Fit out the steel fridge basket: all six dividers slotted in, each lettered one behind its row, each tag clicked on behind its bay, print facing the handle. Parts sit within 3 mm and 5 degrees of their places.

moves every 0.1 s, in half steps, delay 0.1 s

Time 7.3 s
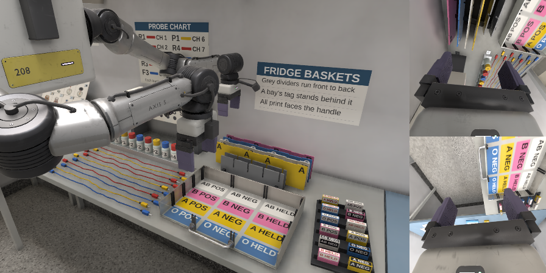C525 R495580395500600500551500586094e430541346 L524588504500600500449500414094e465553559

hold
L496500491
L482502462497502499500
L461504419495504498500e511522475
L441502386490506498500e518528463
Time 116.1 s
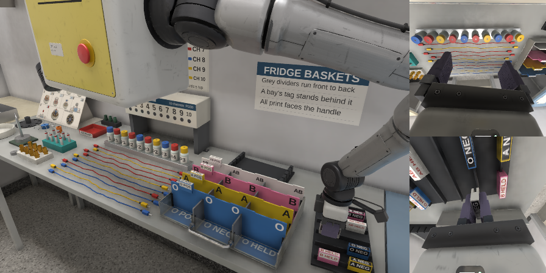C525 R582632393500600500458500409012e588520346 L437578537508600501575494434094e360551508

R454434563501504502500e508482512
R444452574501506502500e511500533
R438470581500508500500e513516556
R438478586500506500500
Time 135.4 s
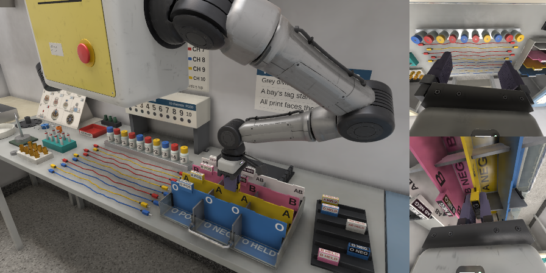C525 R520625427500600500446500416012e581547384 L437578538508600501575495434094e360551508

R500524500
R500524500
hold
R499524498
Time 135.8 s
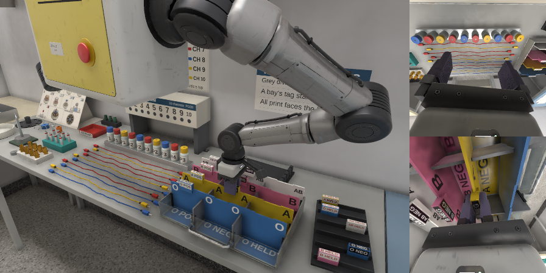C525 R520628428500600500446500416012e581548384 L438578538508600501575494434094e360551508

hold
hold
R499514498500500500515
R499504498
R499502498
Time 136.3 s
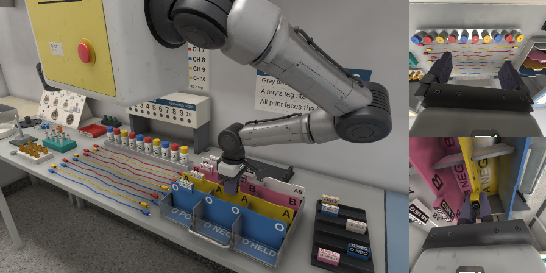C525 R520628428500600500446499416012e581548384 L437578538508600501575494434094e360551508

hold
hold
hold
hold
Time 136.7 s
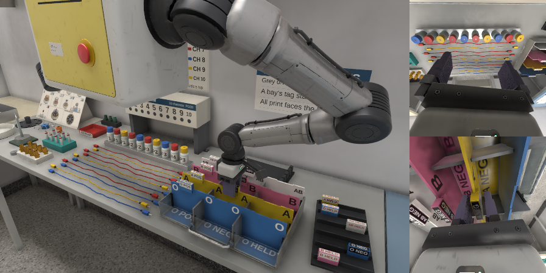C525 R520628428500600500446500416027e581548384 L437577538508600501575495434094e360551508

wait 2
R500486500
R504466498
R515440493
R528426485499498498500
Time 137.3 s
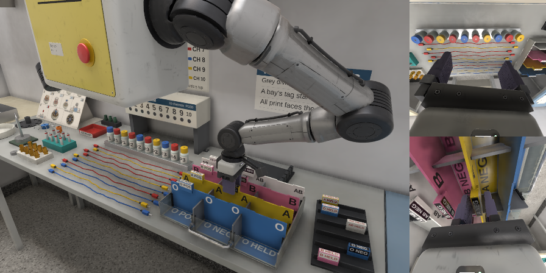C525 R521621427500600500446500416027e583545382 L437578538508600501575495434094e360551508

R554440469500496500500
R581470456500494500500
R596498445500494500500e524434408
R598512444500494500500e514440410
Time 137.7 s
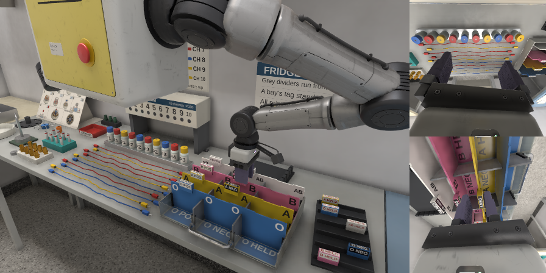C525 R534613420500600500448500414027e589532367 L437578538508600501575494434094e360551508

R598518446500496500500e505448414
R598520446500496500500e500452423
R598520444500496500500
R598520444500496500500
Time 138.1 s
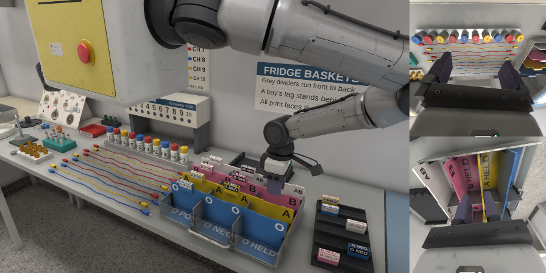C525 R554617409500600500452500413027e589521351 L437578538508600501575494434094e360551508

R598520444499496498500
R598520446499494498500
R598518446500494500500
R598518446500496500500
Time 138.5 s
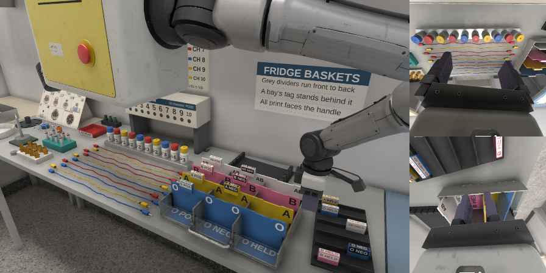C525 R575621397500600500455500411027e587516340 L437578538508600501575494434094e360551508

R598520444500496500500
R592526447500494500500
R573544458e506508517
R549562473
